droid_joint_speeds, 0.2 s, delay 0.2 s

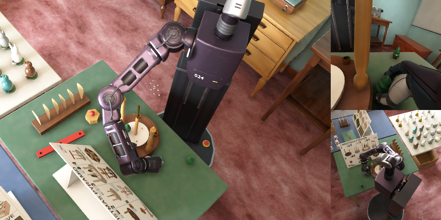R joints 60 34 -99 73 119 -68 -75, 363 -104 22, -41 -13 -91, -30 95 0, 27, tips 13 19 104, 20 59 105, 6 59 105, -8 34 55, -18 33 50. Torso joints 732. Base. Camera 860 -85 1284, -51 -2 -86, -28 95 14

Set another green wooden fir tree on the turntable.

[0.16, 0.17, 0.04, 0.34, -0.01, -0.05, 0.23, 0.86, 0.000, 0.000, 0.000, -0.001, -0.005, 0.003, -0.005, -0.005, -0.001, 0.000, 0.000, -0.007, 0.002, 0.000, -0.006, 0.000, 0.000, 0.000, 0.00]
